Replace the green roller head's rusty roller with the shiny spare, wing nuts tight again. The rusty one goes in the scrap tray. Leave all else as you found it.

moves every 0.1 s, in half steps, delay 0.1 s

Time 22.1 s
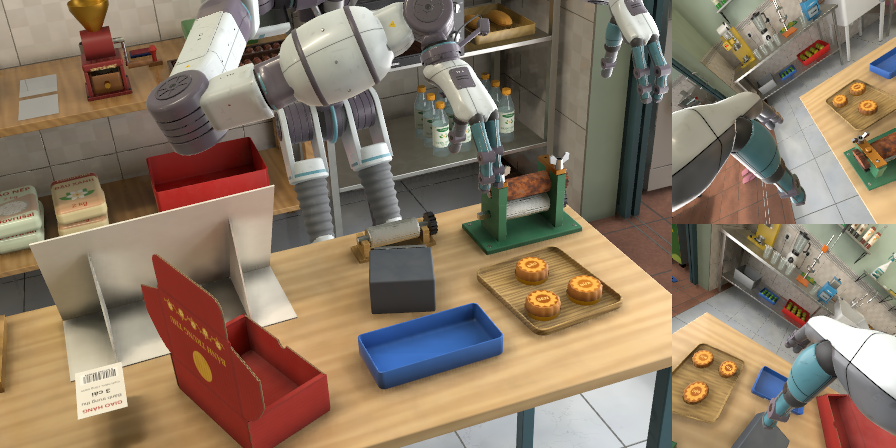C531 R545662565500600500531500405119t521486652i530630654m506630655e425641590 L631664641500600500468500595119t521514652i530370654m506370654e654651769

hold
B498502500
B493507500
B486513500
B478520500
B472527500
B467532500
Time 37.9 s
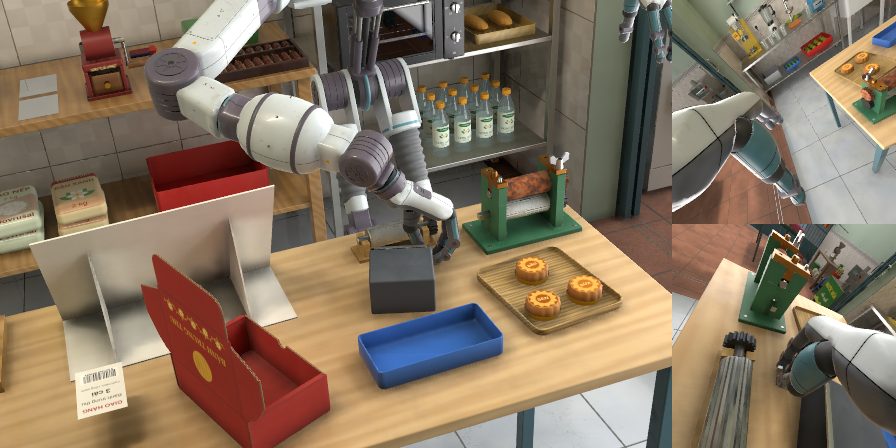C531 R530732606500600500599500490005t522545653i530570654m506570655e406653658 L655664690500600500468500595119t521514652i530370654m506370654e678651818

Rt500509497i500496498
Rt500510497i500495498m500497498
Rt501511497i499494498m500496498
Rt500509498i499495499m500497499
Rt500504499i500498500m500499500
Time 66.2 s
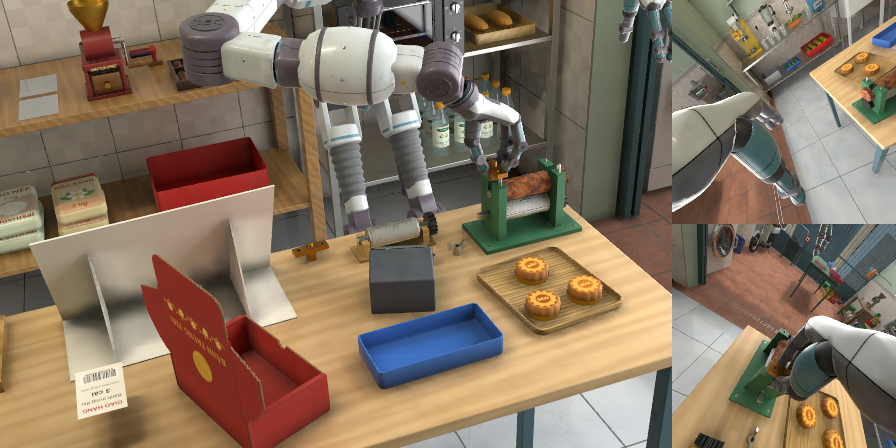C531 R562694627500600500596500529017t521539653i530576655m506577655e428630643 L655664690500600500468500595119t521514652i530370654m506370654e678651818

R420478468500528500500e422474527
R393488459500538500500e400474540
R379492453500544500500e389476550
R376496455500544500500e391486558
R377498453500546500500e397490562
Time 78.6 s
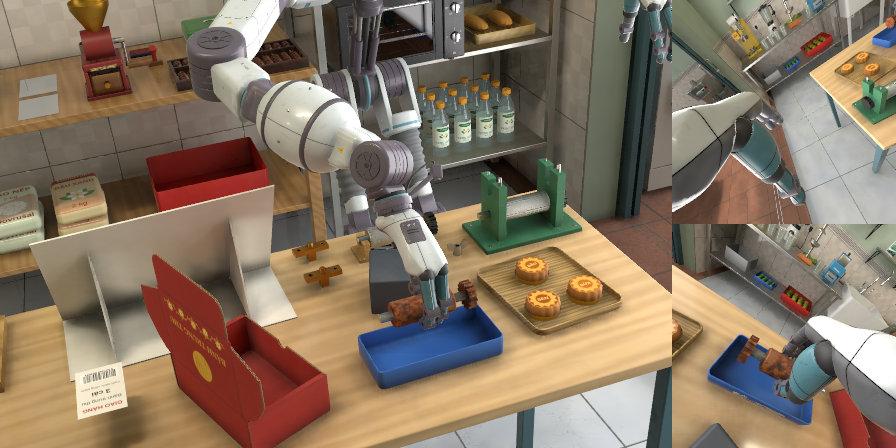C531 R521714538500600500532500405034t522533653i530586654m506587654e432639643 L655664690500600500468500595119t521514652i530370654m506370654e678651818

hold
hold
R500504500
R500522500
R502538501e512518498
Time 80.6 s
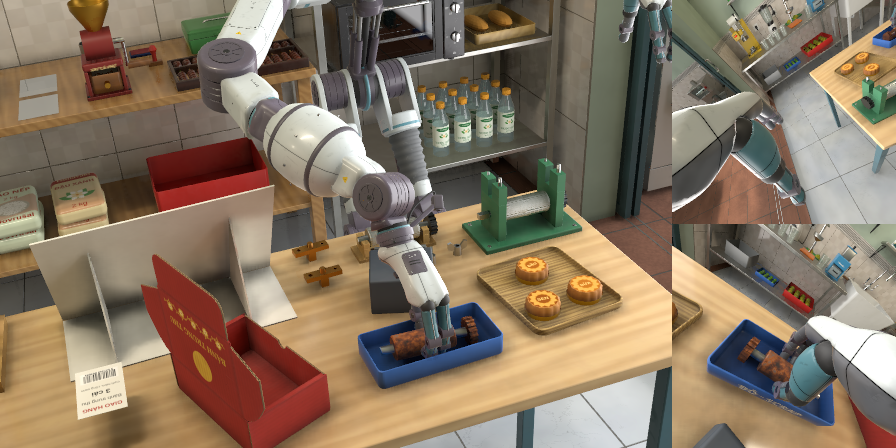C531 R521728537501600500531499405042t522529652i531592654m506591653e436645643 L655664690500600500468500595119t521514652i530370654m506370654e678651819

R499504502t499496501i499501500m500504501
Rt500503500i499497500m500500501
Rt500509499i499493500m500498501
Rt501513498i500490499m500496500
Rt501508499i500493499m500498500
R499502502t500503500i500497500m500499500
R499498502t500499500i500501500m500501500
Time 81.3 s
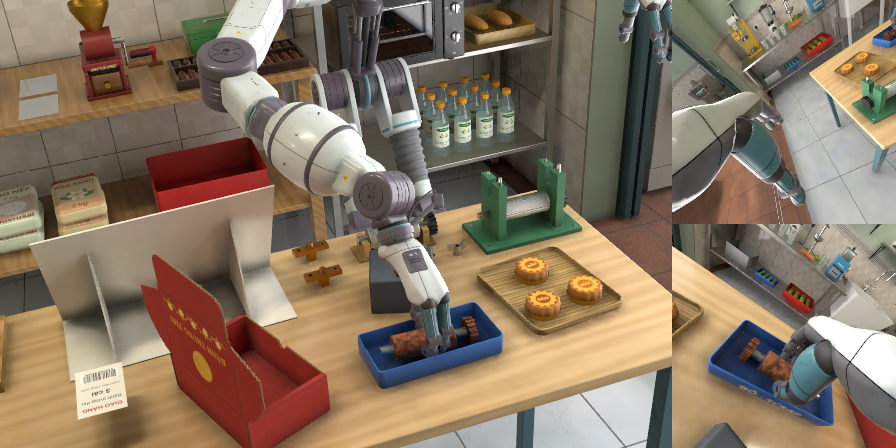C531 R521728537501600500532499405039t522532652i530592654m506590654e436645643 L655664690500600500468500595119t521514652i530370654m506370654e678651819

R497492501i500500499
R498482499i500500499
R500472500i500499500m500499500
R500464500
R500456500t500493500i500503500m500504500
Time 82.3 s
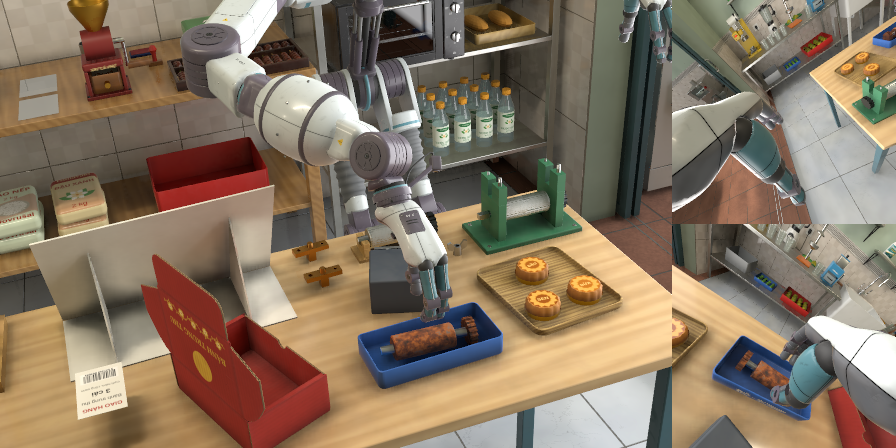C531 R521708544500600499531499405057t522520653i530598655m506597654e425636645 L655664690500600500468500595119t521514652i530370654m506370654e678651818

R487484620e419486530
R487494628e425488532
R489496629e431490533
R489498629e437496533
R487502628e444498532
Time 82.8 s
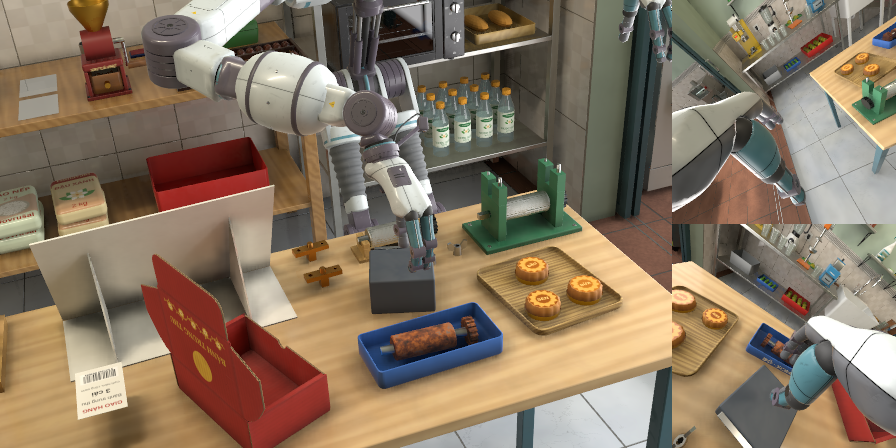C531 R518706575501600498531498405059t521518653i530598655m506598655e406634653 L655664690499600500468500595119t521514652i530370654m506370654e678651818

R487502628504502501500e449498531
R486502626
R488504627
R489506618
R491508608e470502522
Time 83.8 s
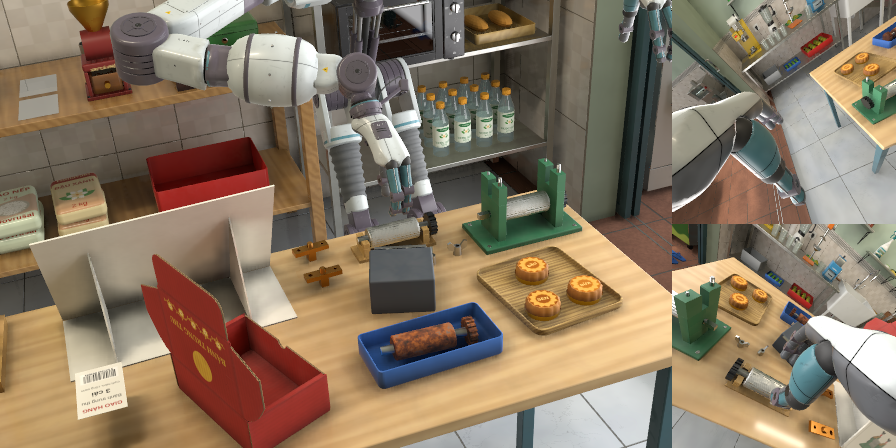C531 R512710624500600499530499405059t521518653i530598655m506598655e390636664 L655664690500600500468500595119t521514652i530370654m506370654e678651818

R501518507
hold
hold
hold
hold
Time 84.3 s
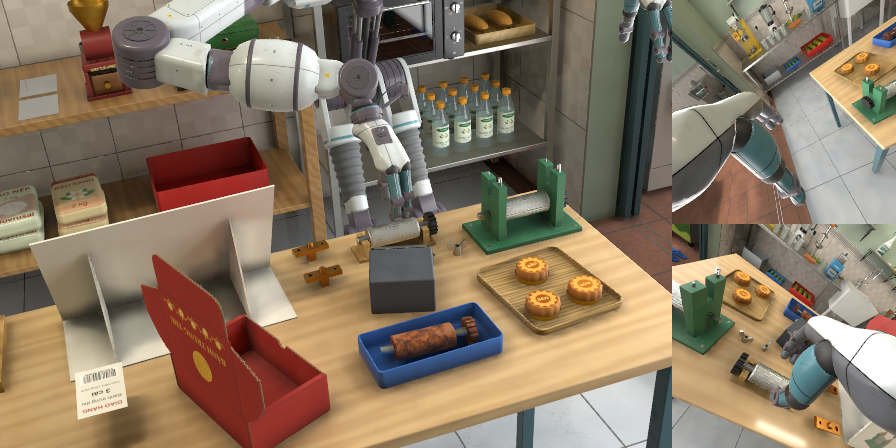C531 R513712625500600500530500405059t521518653i530598655m506598655e391637664 L655664690500600500468500595119t521514652i530370654m506370654e678651818

hold
R499504497
R500504496
hold
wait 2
R500518500t500501500i500499500m500499500
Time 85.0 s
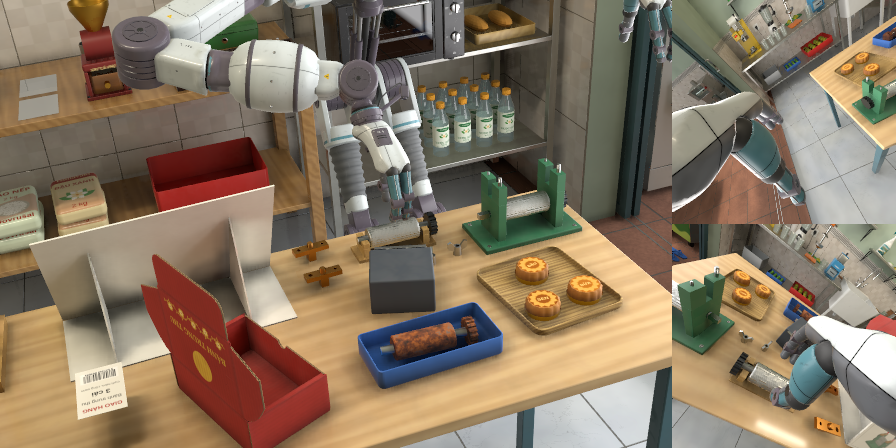C531 R512713624500600500530500405059t521518653i530598655m506598655e391637664 L655664690500600500468500595119t521514652i530370654m506370654e678651818

R501540498t500502500i500498500m500498500
R501556496500502500500t500504500m500499500
R501556496t500507499i500495499m500498499
R501552498t500501500i500498500m500499500e507518499
R500548500t500505500i500495500m500497500
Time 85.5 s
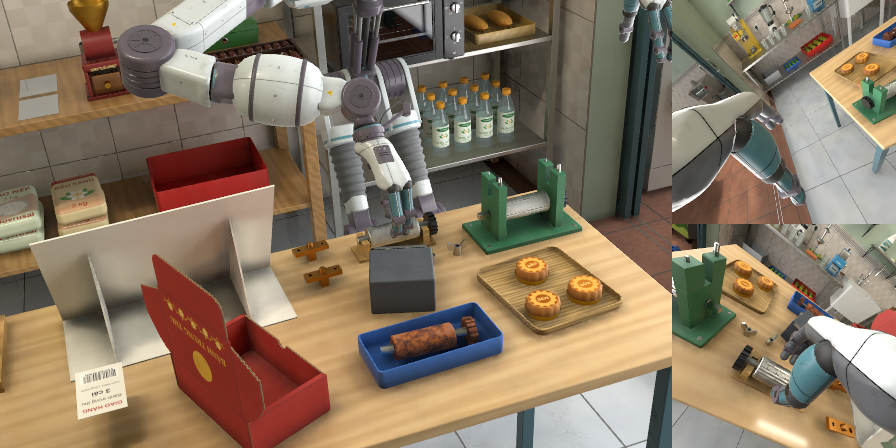C531 R513725624500600500529500404051t522524653i530594654m506596654e393643664 L655664690500600500468500595119t521514652i530370654m506370654e678651818

R500536500t500499500i500499500m500499500
R499530502t500503500i500496500m500496500
R500516500t500503500i500495500m500495500
R500506500i500495500
Rt500503500i500495500m500495500
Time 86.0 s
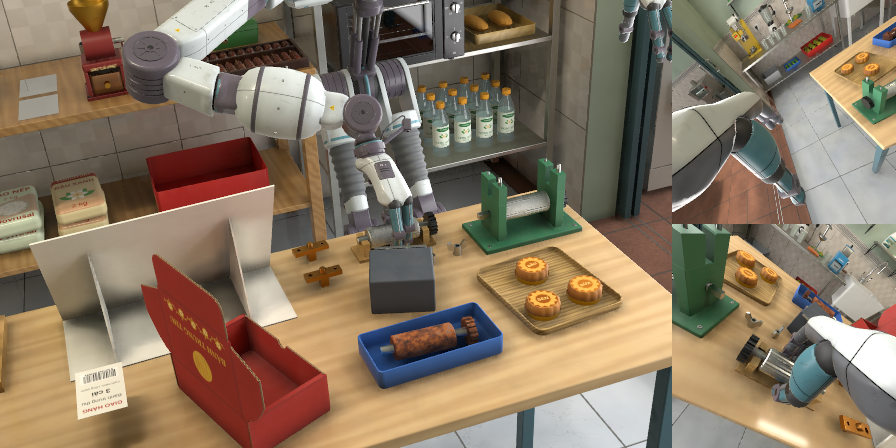C531 R513731624500600500529500404042t522527653i530588655m506590654e394646664 L655664690500600500468500595119t521514652i530370654m506370654e678651818

Rt500503500i500495500m500495500
Ri500499500m500495500
Rt499503500m500499500
Rt500501500i500497499m500499500
Rt501514497i500487497m500495498
Rt502527492i500479494m500490496
Rt503533489i500475492m500488496
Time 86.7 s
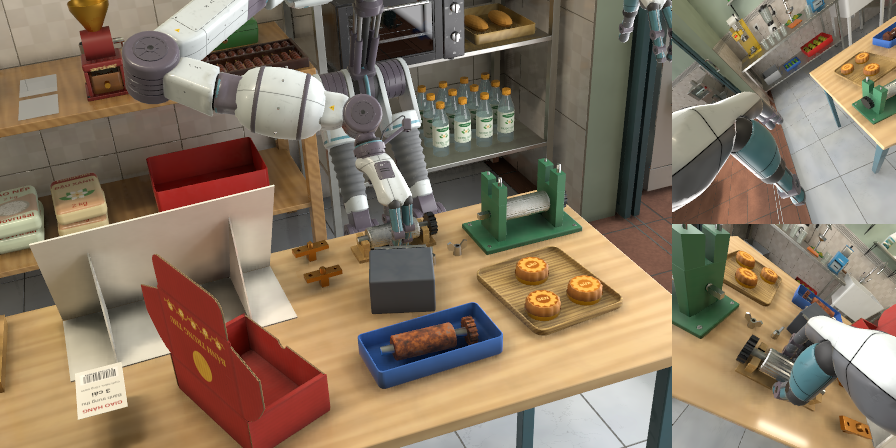C531 R513731623500600500529500404034t522531653i530584655m506586654e394646664 L655664690500600500468500595119t521514652i530370654m506370654e678651818

hold
R500492500t503532489i499476492m500488496
R500484500
R500474500
R502460501
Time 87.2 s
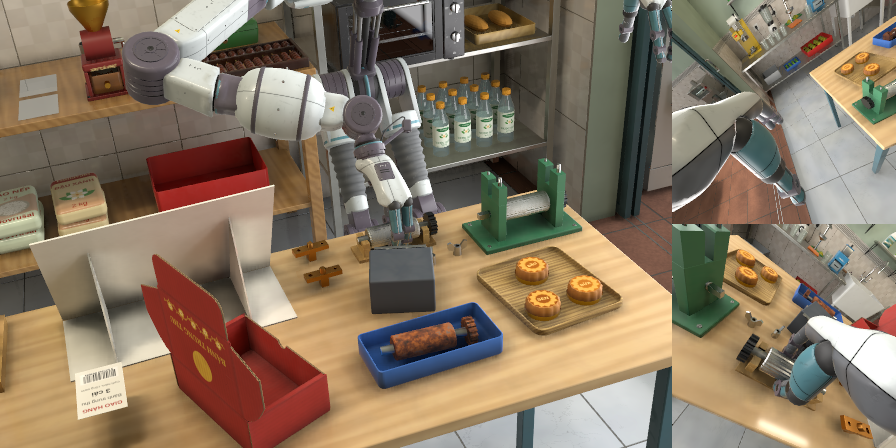C531 R513731623500600500529500404030t522533652i530583654m505584654e393646664 L655664690500600500468500595119t521514652i530370654m506370654e678651818

R502442501
R501426503e490464498
R500396500e487456499
R502376501e486446499
R510368502e497448492
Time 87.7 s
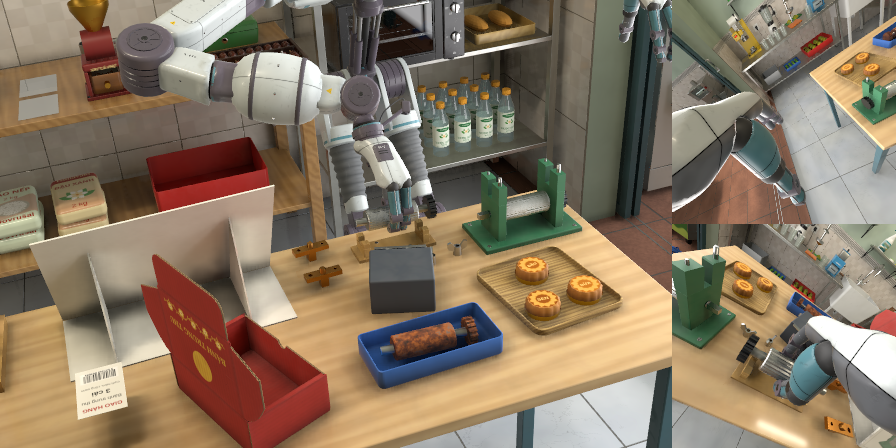C531 R513715623500600500529500404030t522533652i530582654m505584654e391638664 L655664690500600500468500595119t521514652i530370654m506370654e678651818

R528372505e514452480
R561388509e547464458
R594418512e583478438
R619452515e611494426
R630474515e626504428
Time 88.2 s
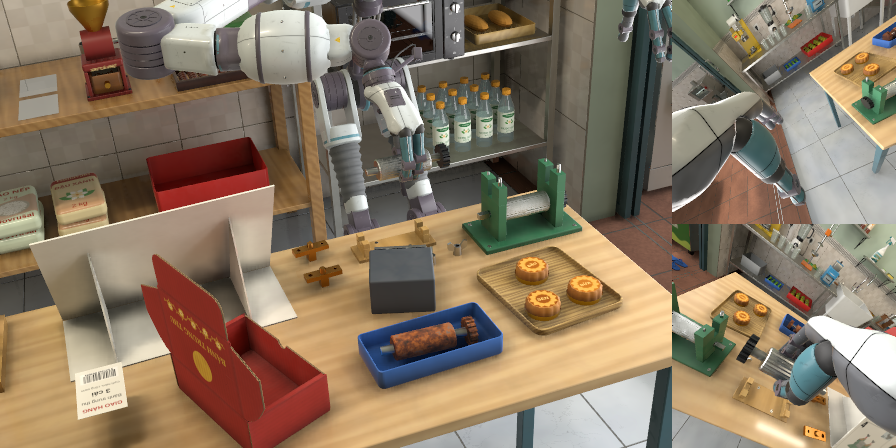C531 R526691625500600500529500404030t522533652i530582654m505584654e405631654 L654664690500600500468500595119t521514652i530370654m506370654e678650818

R631486516500500500500e634506435
R631490518e634506444
R628490519e633506454
R624490519e628506465
R616492516e618506474
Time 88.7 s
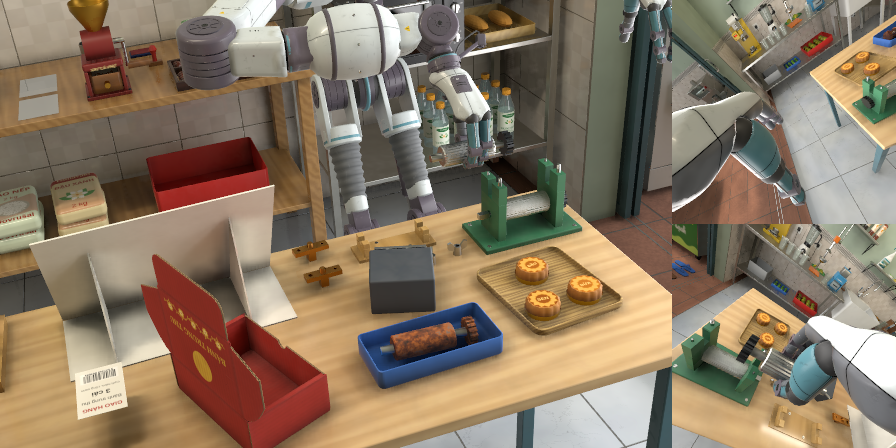C531 R558690629499600500529500404030t522533652i530582654m505584654e438633640 L655664690500600500468500595119t521514652i530370654m506370654e678650818

R602500515e606506482
R583512514e584512489
R561520509e562516495
R536528506e537518500
R514528503e514518503
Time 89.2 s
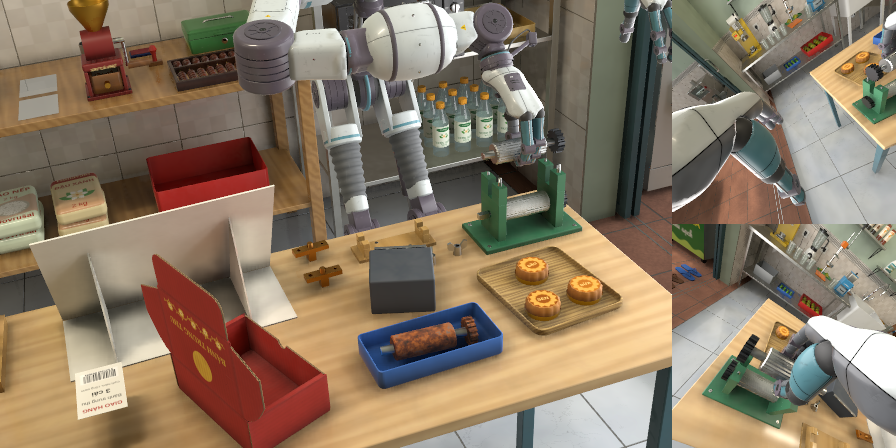C531 R580695632499600500529500404030t522533652i530582654m505584654e458637638 L655665690500600500468500595119t521514652i530370654m506370654e678651818

R500518500e501510503
R497506503e496506500
R497496501e496500500
Re498496499
R499488502
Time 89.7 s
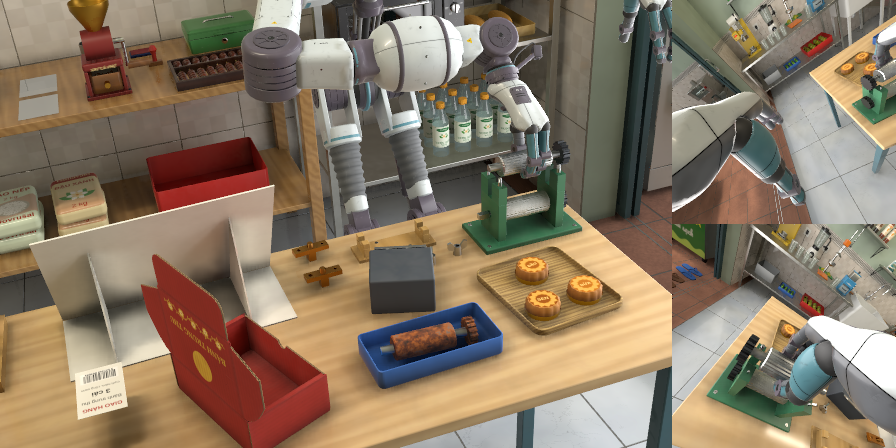C531 R581700632500600500529500404030t522533652i530582654m505584654e458639638 L655664690500600500468500595119t521514652i530370654m506370654e678651818

hold
hold
hold
R497494501501500498500
R497500501
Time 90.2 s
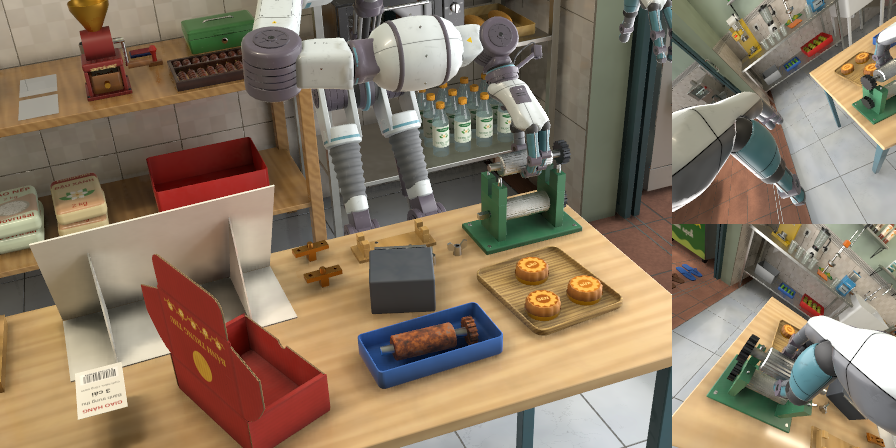C531 R581700632500600500529500404030t522533652i530582654m505584654e458640638 L655664690500600500468500595119t521514652i530370654m506370654e678651818

R497504501501500498500
R499502502
R500500500e497502501
R499502502e499500502
R499502502e502500501
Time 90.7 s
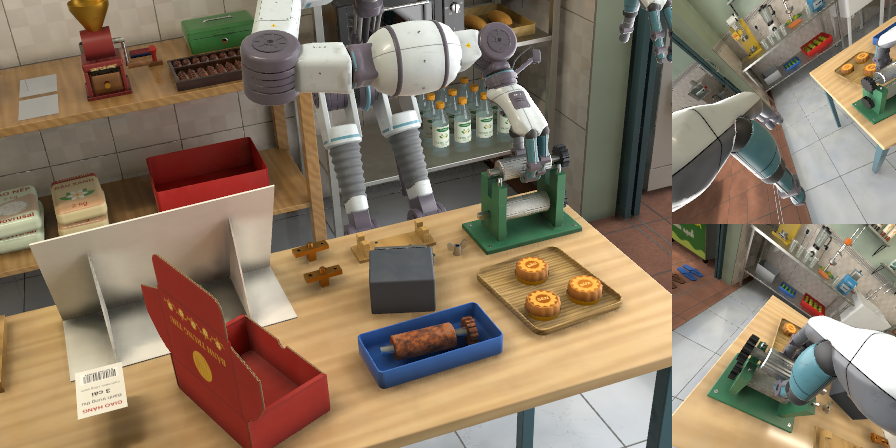C531 R581703632501600500529500404030t522533652i530582654m505584654e458642639 L655664690500600500468500595119t521514652i530370654m506370654e678651818

R499502502e500502500
R499502502e498504499
R499502502e497502501
R499502502e497502501
R499500502e497500501
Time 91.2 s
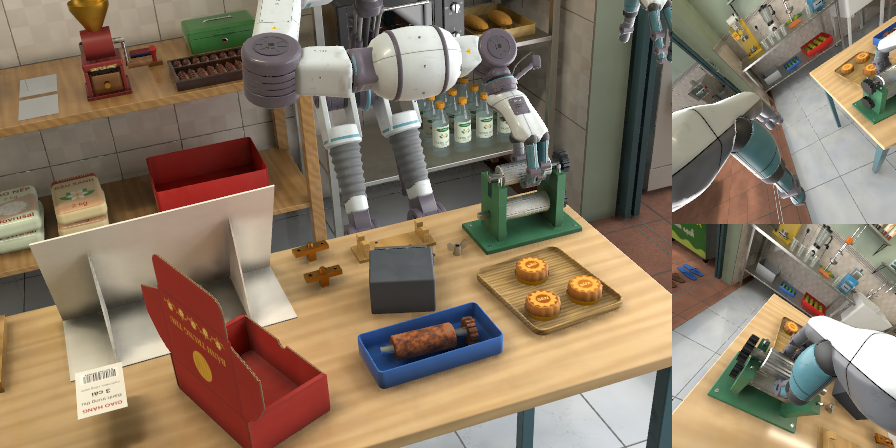C531 R581706632501600500529500404030t522533652i530582654m505584654e458643639 L655664690500600500468500595119t521514652i530370654m506370654e678651818

R499502502e498502499
R499502502e498502499
R499504502e498504499
R499500502e497502501
R499502502e499502502
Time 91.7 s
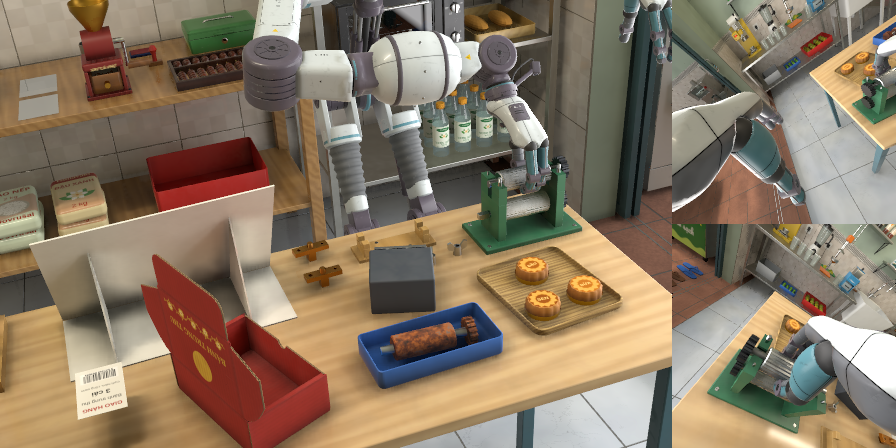C531 R581709632501600500529500404030t522533652i530582654m505584654e458645639 L655664690500600500468500595119t521514652i530370654m506370654e678651818

R499500502e500498500
R499502504e500502500
R499502502e498504499
R499502502e497504501
R499502502e499502502
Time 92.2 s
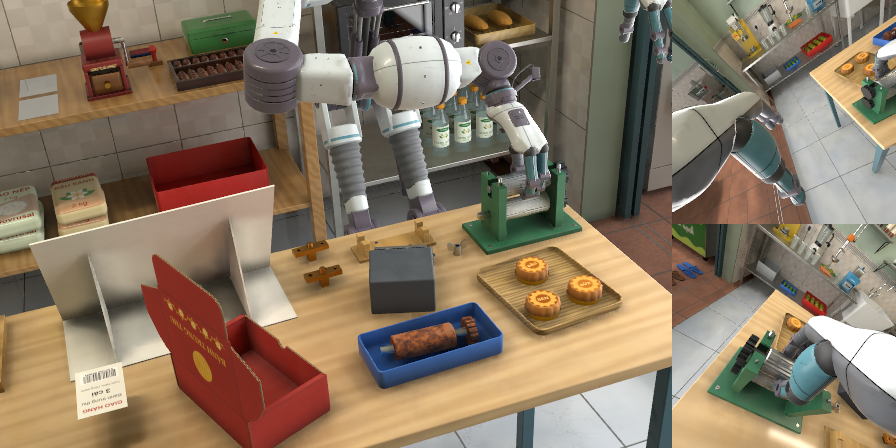C531 R581712631501600500529500404030t522533652i530582654m505584654e458647640 L655665690500600500468500595119t521514652i530370654m506370654e678651818

R499500502e499500502
R499500502
R499502502
R499502502e498502499
R499490502
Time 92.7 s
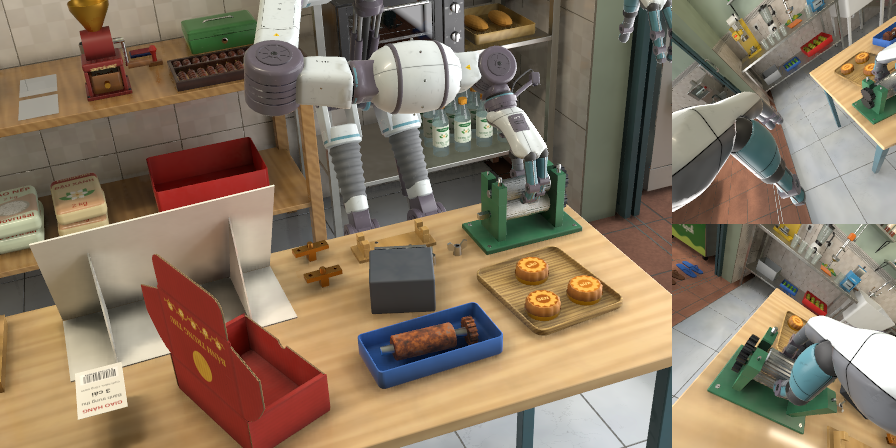C531 R581714632501600500529500404030t521533652i530582654m505584653e458648640 L655664690500600500468500595119t521514652i530370654m506370654e678651818

hold
hold
hold
hold
hold
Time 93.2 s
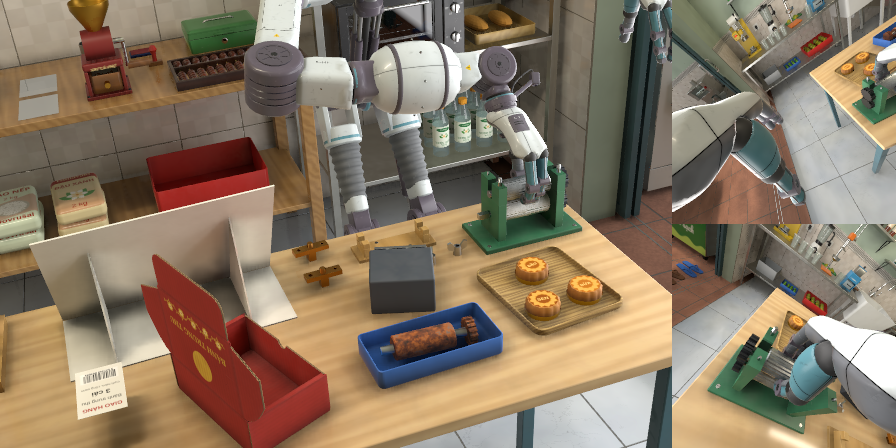C531 R581714632501600500529500404029t522533652i530582654m505584654e458648640 L655664690500600500468500595119t521514652i530370654m506370654e678651818

R499490502t503528491i500479493m501490497
R499500502t501513497i500490498m500496499
Rt500499500i499500500m499500500
R499500502i499501500m500501500
hold
Rt500500499i500500499m500501500
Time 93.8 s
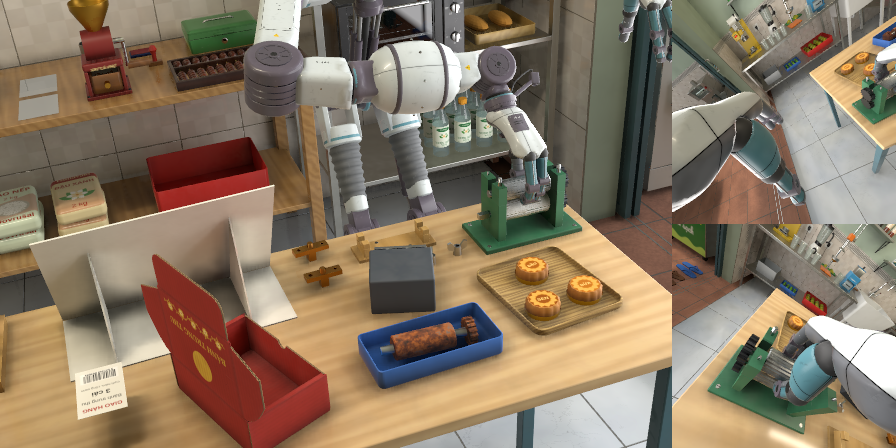C531 R581714632501600500529500404034t521531652i529585655m505585654e458648640 L655664690500600500468500595119t521514652i530370654m506370654e678651819

Rt500499500i500501500m500502500
Rt500494500i501506500m500506500
R500496500t500489501i501510500m500509500
R500488500t500497501i500504500m500502500
R500468500t500497501i500503500m500503500
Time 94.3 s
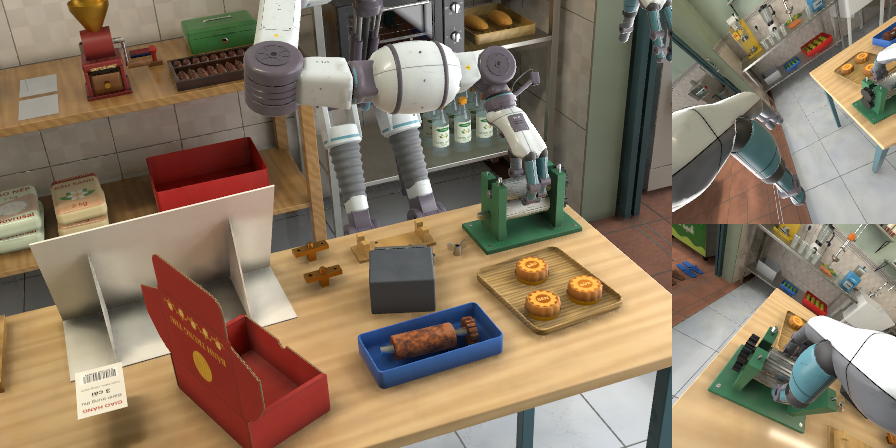C531 R581714632501600500529500404049t521523653i530593654m505593654e458648640 L655664690500600500468500595119t521514652i530370654m506370654e678651818

R498444499t500503500i500499500m501499500
R496414499t500503500e493452491
R487398495500498500500t501508499i500496500m500497500e485440490
R454408481t500502500i500498500e450442495
R415436470m499500500e410460505
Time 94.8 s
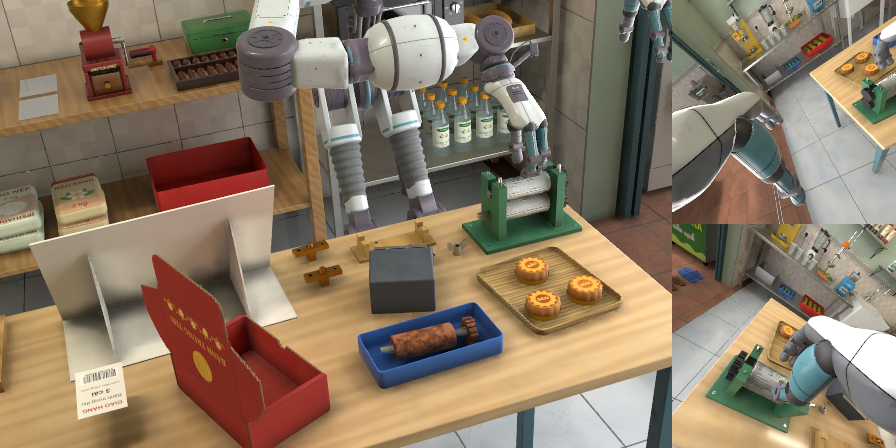C531 R577694631501600500530499405041t522529653i530590654m506590654e453637638 L655665690500600500468500595119t521514652i530370654m506370654e678651819

R388462457t500506499i500496499m500498499e382472515
R380478454500498500500t500499500i500499500m500499500e374480525
R379490453t500501500m501500500e373484533
R380494456t500507499i500496500m500497500e376486541
R380498456t500499501i500499501m500498501e380488547
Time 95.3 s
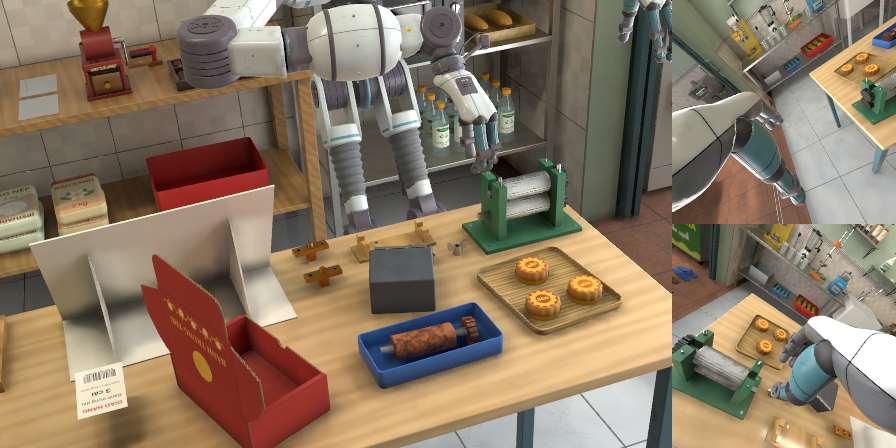C531 R548688620501600499531499405037t522531653i530588654m506589654e423632645 L655664690500600500468500595119t521514652i530370654m506370654e677651819

R380500456t500503500i500498500m500499500e385488551
R378500455500498500500t499495501i500502500e389486557
R378500455e396486562
R379498453t500496500e400484566
R378502455e409484567
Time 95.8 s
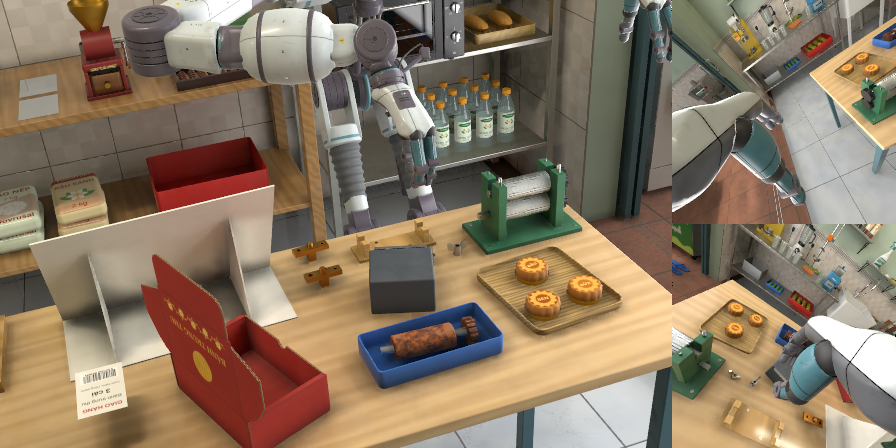C531 R518688609501600499532499405038t521529653i530588654m506588654e395628660 L655664690500600500468500595119t521514652i530370654m506370654e678651819

R380504456
R380508456499498502500
R380516456
R382528455
R397548461e453496552
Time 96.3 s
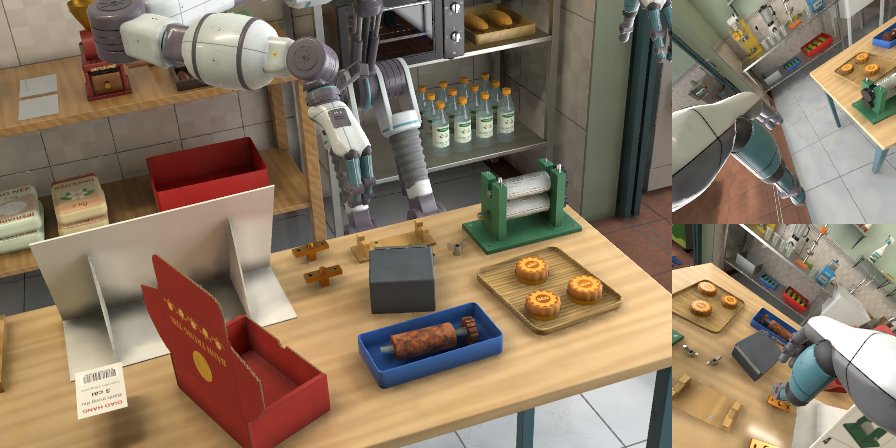C531 R488692598501600499533499406039t521528653i530588654m506588654e376627677 L655664690500600500468500595119t521514652i530370654m506370654e678651819

R416570468500498500500
R449586482
R480594492
R501586498
R502574501
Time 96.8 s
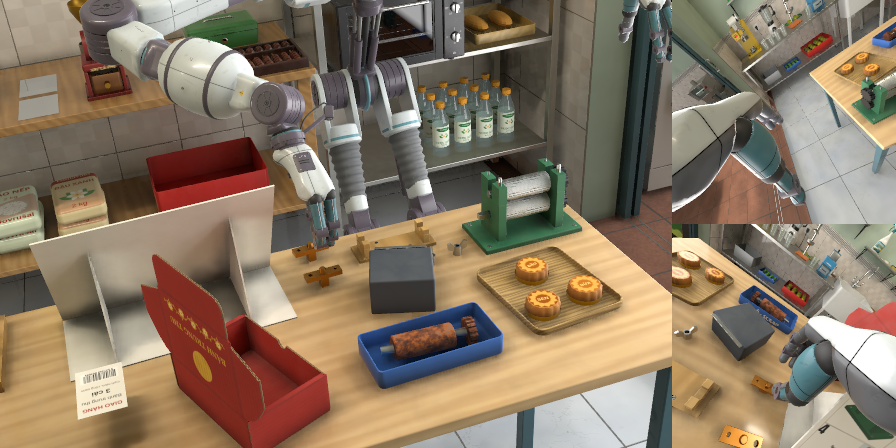C531 R476712593501600500534500406040t521528653i530588654m506588654e373631681 L655664690500600500468500595119t521514652i530370654m506370654e678651819

R501558503
R499544502
R500524500e504502495
R500510500
R501500498
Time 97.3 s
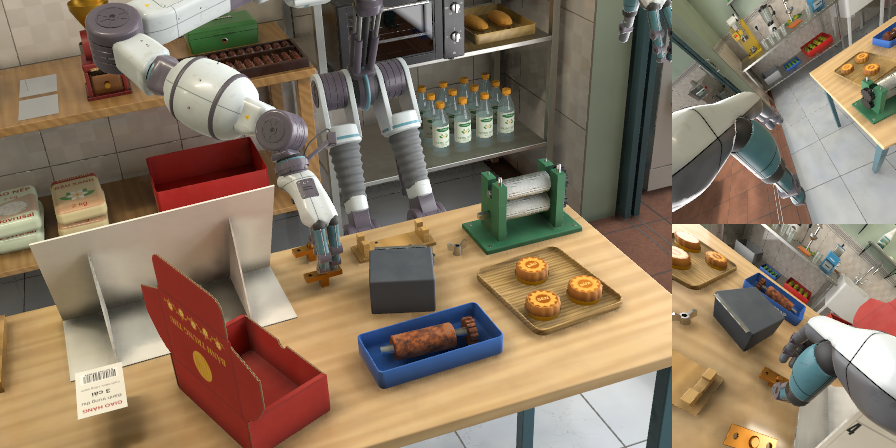C531 R476721593501600499534499406040t521528653i530588654m506588654e375633680 L655664690500600500468500595119t521514652i530370654m506370654e678651819

hold
hold
hold
R499514502m500501500
R500530504501500503500t500504500i500498500m500499500
R500538504t500501500i500499500
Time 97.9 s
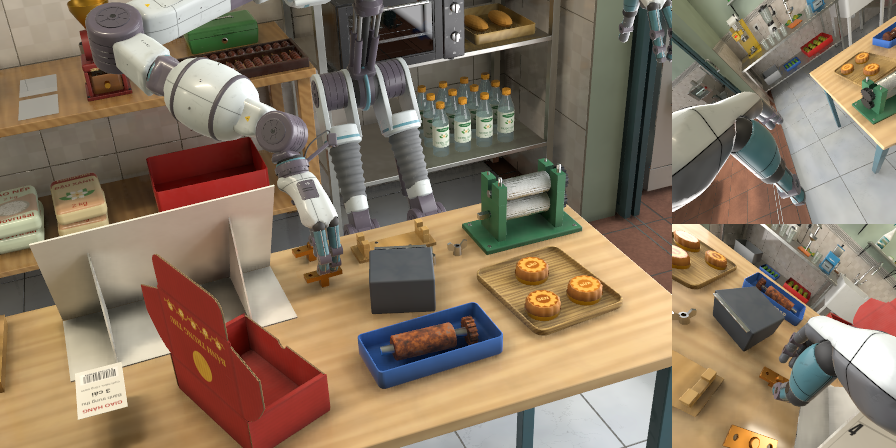C531 R476724594500600500534500406039t522529653i530587654m506588654e375634679 L655664690500600500468500595119t521514652i530370654m506370654e678651819

R499534502t500504500i500496500m500496500
R500524500t500504500i500496500m500496500
R500516500i500496500m500496500
R500508500t500503500i500496500m500496500
Rt500503500i500496500m500496500
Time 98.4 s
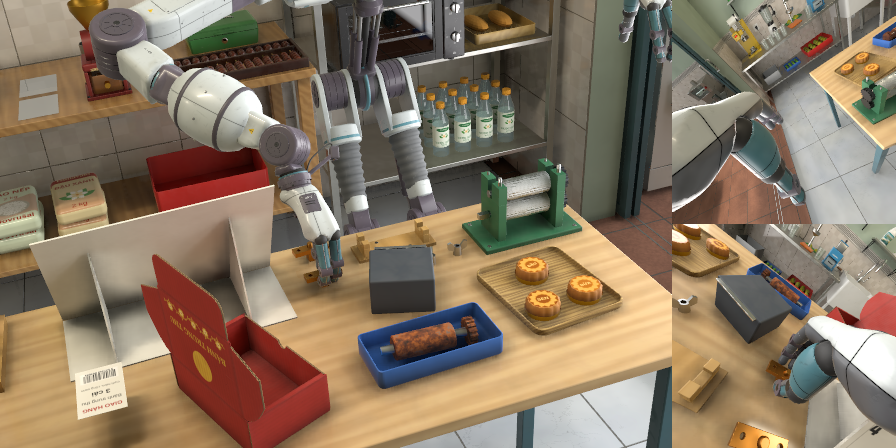C531 R476730594500600500534500406028t522534653i530582654m506583654e376636678 L655664690500600500468500595119t521514652i530370654m506370654e678651819

R500500500t500503500i500496500m500496500
Rt500503500i500496500m500496500
Rt499503500i500501500m500496500
Rt499503500m500496500
Rt500501500i500498500m500501500
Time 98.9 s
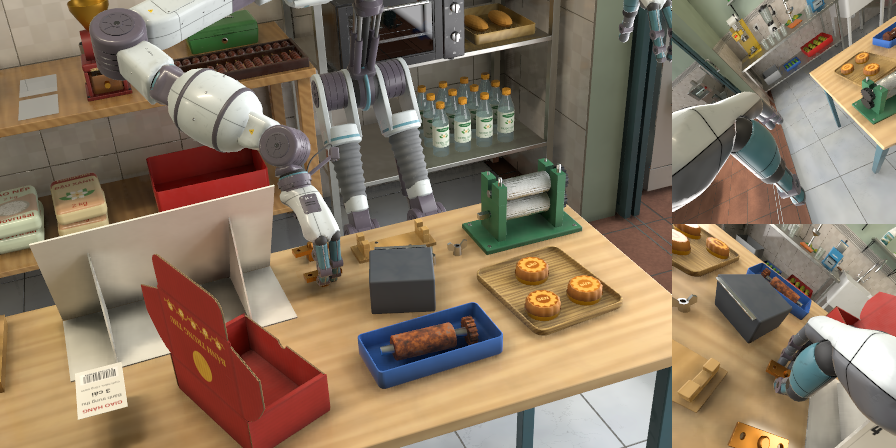C531 R476730594500600500534500406021t521538653i530580655m506578654e376636678 L655664690500600500468500595119t521514652i530370654m506370654e678651819

Rt501507498i500492499m500498499
Rt501514496i500489497m500496498
Rt502516495i499489496m500494498
Rt502516495i499489496m500494498
R500488500t503524492i499484495m500491497
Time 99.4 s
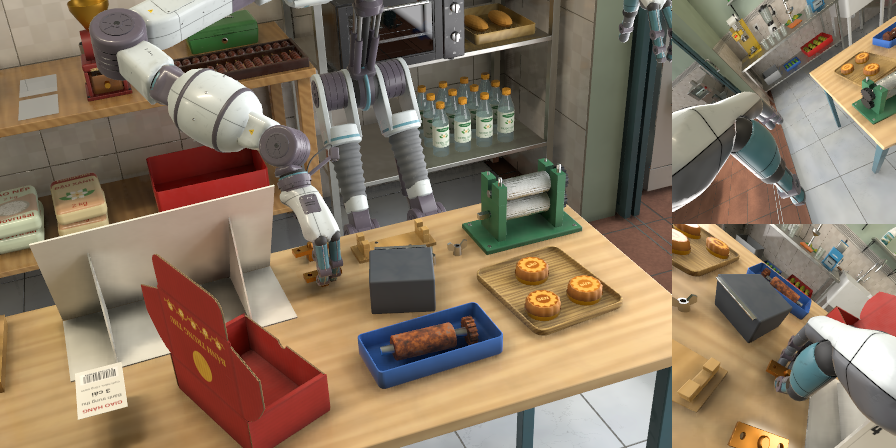C531 R476730594500600500534500406017t522540653i529577654m506577654e376637679 L655664690500600500468500595119t521514652i530370654m506370654e678651819

R500466500500498500500t503527490i500481493m501490496
R501434498500490500500t503528490
R502406501500478500500e481460514
R506388502500466500500e478450517
R511376504500458500500
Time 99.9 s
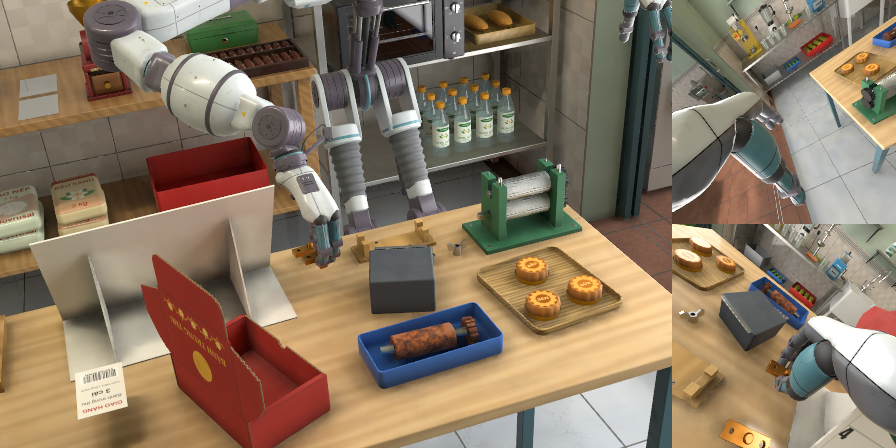C531 R477713594499600499546500411016t521540653i530576654m506576654e373630681 L655664690500600500468500595119t521514652i530370654m506370654e678651818

R532384511503450499500
R566404524503444499500
R598434535503442499500
R617456542502442501500
R622474545502446501500e557498439
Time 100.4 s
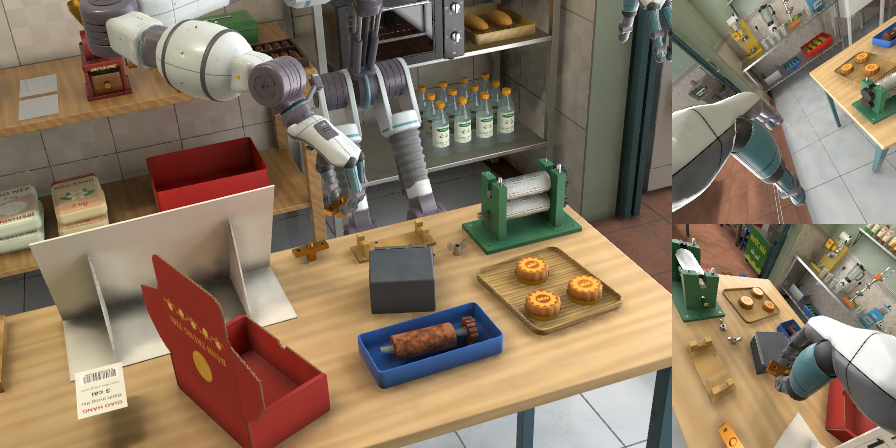C531 R494692600499600499581500441016t521540653i530576654m506576654e377625676 L655664690500600500468500595119t521514652i530370654m506370654e678650819

R623486547501448498500e565500435
R623494547501452498500e572504434
R624500550503452499500e579512432
R625498548502452501500e587512434
R623500547500454500500e593514436
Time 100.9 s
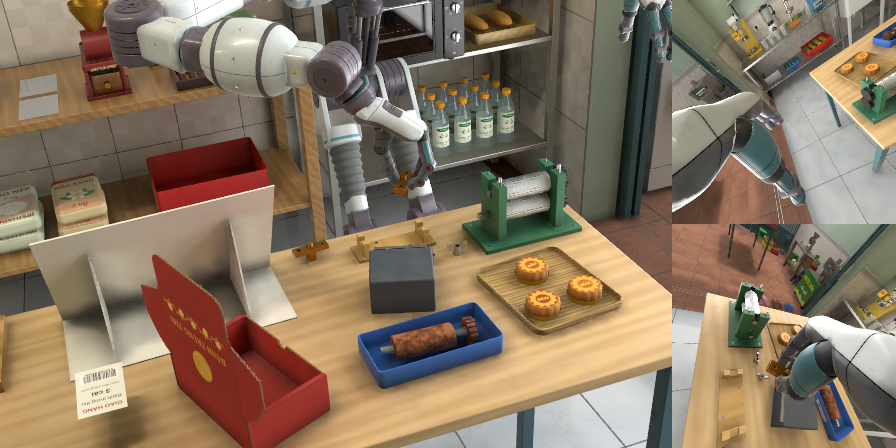C531 R524690612499600500598501481016t521540653i530576654m506576654e395627660 L655664690500600500468500595119t521514652i530370654m506370654e678650818

R621500547501456498500e597516440
R616502544501458498500t504528490e598516444
R607500541501460498500e597514453
R595504538500464500500e589514460
R581504530500470500500e579514469
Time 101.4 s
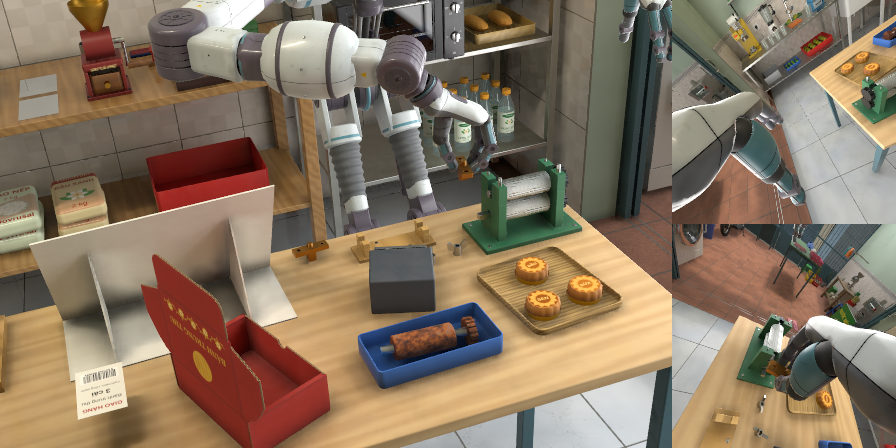C531 R552691623500600499599500517016t522540653i530576654m506576654e419630647 L655664690500600500468500595119t521514652i530370654m506370654e678650819

R567508527500476500500e568514476
R548510519501482498500e550512483
R530518512501490498500
R511518504
R504510501
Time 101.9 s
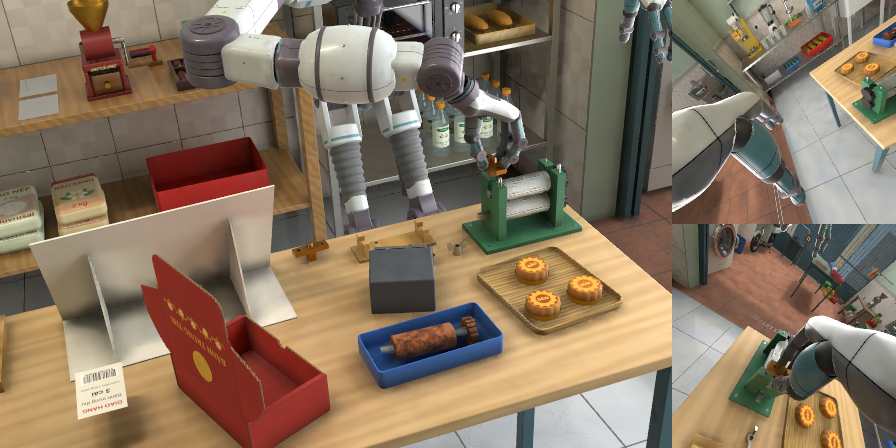C531 R563694627500600500595500530016t522540653i530576654m506576654e430633643 L655664690500600500468500595119t521514652i530370654m506370654e678650819

hold
hold
hold
R500500500498498499500
R501502503497496501500
R501504503
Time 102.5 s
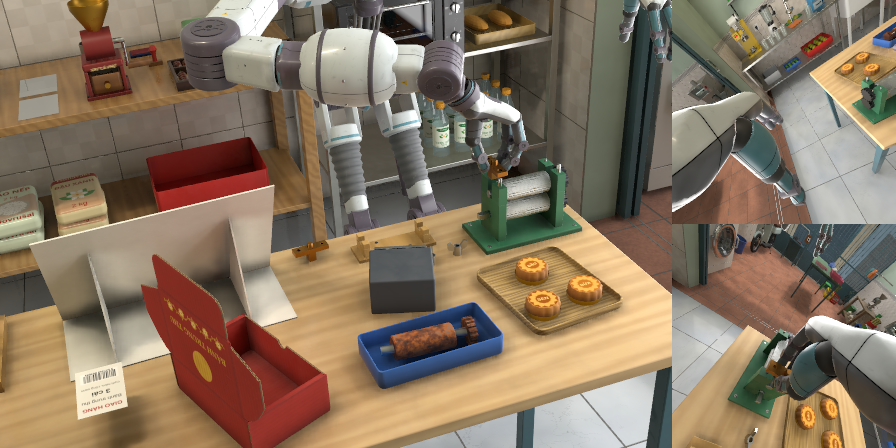C531 R563695627500600499595500531016t522540653i530576654m506576654e430634643 L655664690500600500468500595119t521514652i530370654m506370654e678651819

R502506501
R500510500
R500512500
R498512499
R498510499
